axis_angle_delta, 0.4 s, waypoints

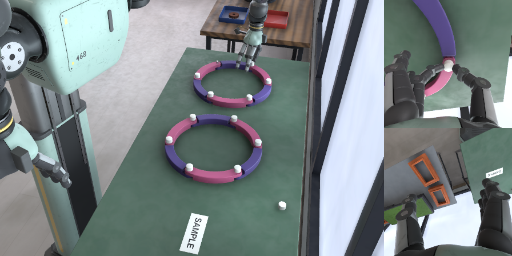R 398 -466 440, 0 0 -100, 0 100 0, 126, tips 0 -75 145, 23 74 147, 0 74 147, -23 74 147. L 249 790 50, 1 -5 -100, 12 99 -5, 15, tips 0 18 144, 23 -79 145, 0 -15 146, -23 -79 145. Base. Camera 849 -692 934, -41 67 -62, 85 52 1

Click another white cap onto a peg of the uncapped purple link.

right position: 0.0 -0.2 -0.1; rotation: 0.71 -0.71 -0.02 0.1
left position: 0.1 -0.3 -1.5; rotation: -0.53 0.85 -0.05 0.7; gripper: 0.0; thumb: 0.0 -2.6 -1.3; index: 0.0 0.0 0.0; middle: 0.0 3.9 -2.5; ring: 0.0 0.0 0.0
base: 0.0 0.0 0.0
